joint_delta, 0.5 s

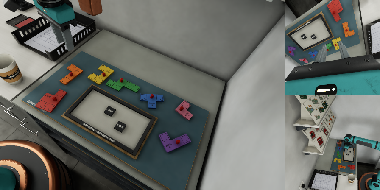R joints 3 -10 102 0 88 -4, 557 -29 273, 0 0 -100, -2 100 0, 38. Camera 375 -462 614, 49 32 -81, 66 -74 11

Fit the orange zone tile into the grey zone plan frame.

R414532629503339556492
